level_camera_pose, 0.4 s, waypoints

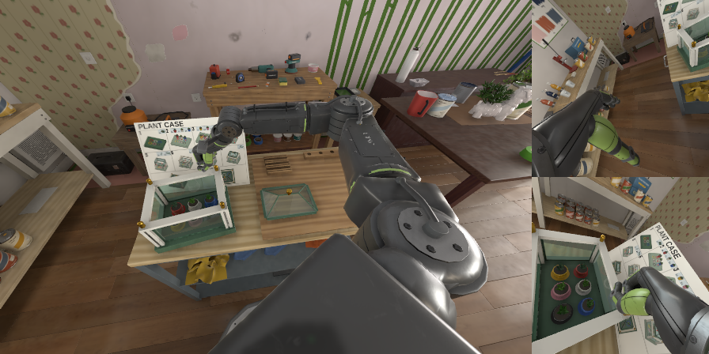R -201 443 438, -4 100 -9, -91 0 42, 0, tips 35 65 102, 21 42 64, 6 40 64, -10 38 59, -22 37 55. L -493 286 -144, 0 100 0, 63 0 -78, 96, tips 15 12 123, 21 -106 124, 4 -106 125, -13 -107 122, -28 -104 102. Base. Head -39 48. Camera 630, 0 74 67, 100 0 0
R450611359496600491409500542000t500500500i500500500m500500500r500500500l500500500 L377571214500600500563500422096t500500500i500500500m500500500r500500500l500500500 B500500500 E500500

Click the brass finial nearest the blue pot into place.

R455617361496600491409501542000
